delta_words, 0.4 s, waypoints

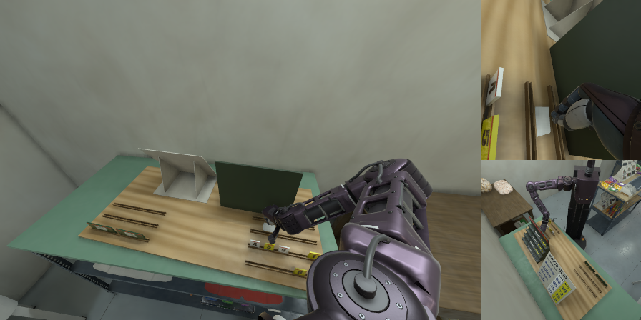R 122 621 359, 17 98 12, -54 0 84, 0, tips 12 36 104, 19 40 105, 5 42 105, -8 36 47, -18 35 43. Base. Camera 682, 0 63 78, 100 0 0

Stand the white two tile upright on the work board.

R right 2 down 26 open 1t502510497i499497498m500496498r500499501l501499501 B500500500
